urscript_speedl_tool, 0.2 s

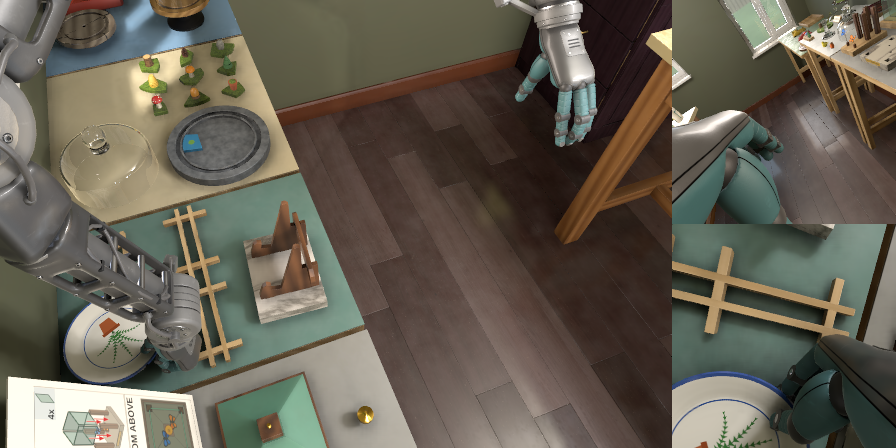R -320 807 300, -81 58 2, 58 81 -3, 0, tips 16 41 124, 23 55 126, 7 54 125, -10 41 58. L 329 569 604, -4 100 -9, -35 7 93, 96, tips 15 12 123, 21 -106 124, 4 -106 125, -13 -107 122. Base. Camera 837, -1 82 57, 100 1 0

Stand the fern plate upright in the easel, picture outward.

speedl(in_tool([0.000, -0.062, -0.045, 0.00, 0.00, 0.00]), a=5) # right
rq_move(255) # right
set_thumb([0.000, 0.000, 0.000]) # right
set_index([0.000, 0.000, 0.000]) # right
set_middle([0.000, 0.000, 0.000]) # right
set_ring([0.000, 0.000, 0.000]) # right
speedl(in_tool([0.000, 0.000, 0.000, 0.00, 0.00, 0.00]), a=5) # left
rq_move(0) # left
set_thumb([0.000, 0.000, 0.000]) # left
set_index([0.000, 0.000, 0.000]) # left
set_middle([0.000, 0.000, 0.000]) # left
set_ring([0.000, 0.000, 0.000]) # left
set_base([0.000, 0.000, 0.00])
